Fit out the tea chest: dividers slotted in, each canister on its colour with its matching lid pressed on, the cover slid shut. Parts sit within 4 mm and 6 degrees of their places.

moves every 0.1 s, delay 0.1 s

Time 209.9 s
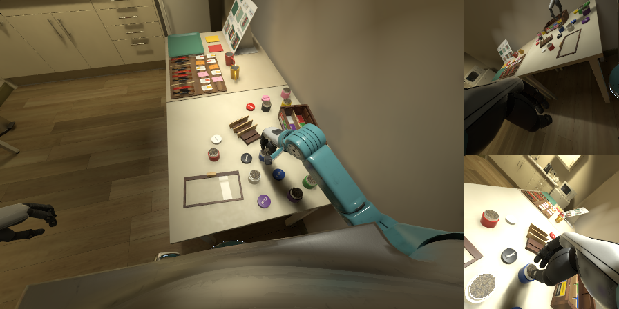C556 R534625338499600506475494597013t515533625i524561625m506560625e586604260 L374619272500600500447500415012t515467624i524440625m506439625e382564187 E491557

B501501557
B501500552
B500500546
B500500540
B500500534
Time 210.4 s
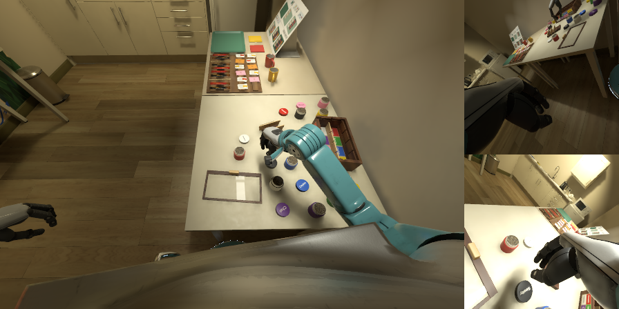C556 R534625338499600506475494597013t515533625i524561625m506560625e586604260 L374619272500600500447500415012t515467624i524440625m506439625e382564187 E491557

B500500528
B500500522
B500500515
B500500508
hold
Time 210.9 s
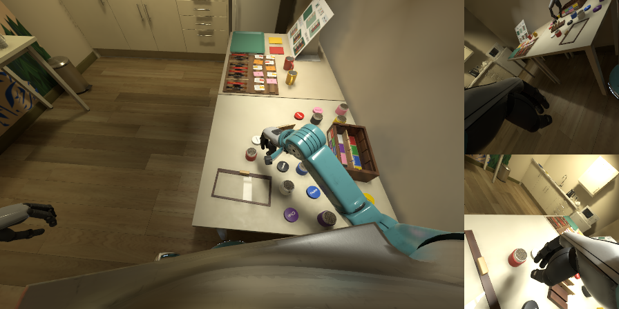C556 R534625338499600506475494597013t515533625i524561625m506560625e586604260 L374619272500600500447500415012t515467624i524440625m506439625e382564187 E491557

hold
R513503510
R527506520
R537508529
R541509532
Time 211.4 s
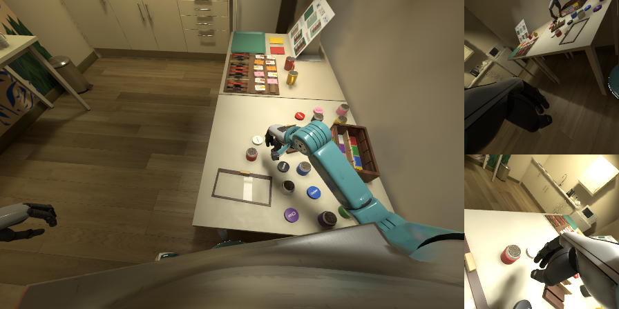C556 R543627345499600506475494597013t515533625i524561625m506560625e591602262 L374619272500600500447500415012t515467624i524440625m506439625e382564187 E491557

R543510533
R543509533
R543509534
R543509533500501500500
R539509529
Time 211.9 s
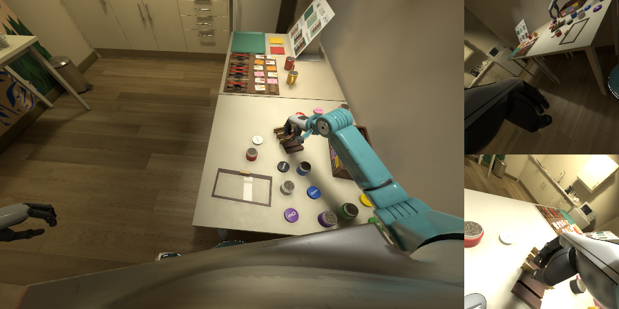C556 R566632362498600505475494597013t515533625i524561625m506560625e599595269 L374619272500600500447500415012t515467624i524440625m506439625e382564187 E491557

R533507524
R520504515
hold
hold
hold
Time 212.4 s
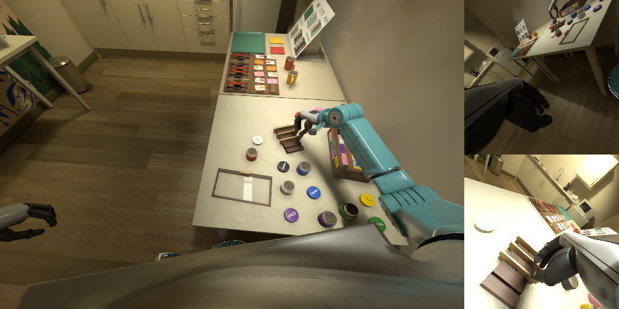C556 R575634369498600506475494597013t515533625i524561625m506560625e600592273 L374619272500600500447500415012t515467624i524440625m506439625e382564187 E491557

hold
hold
R499501500
hold
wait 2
R500512500
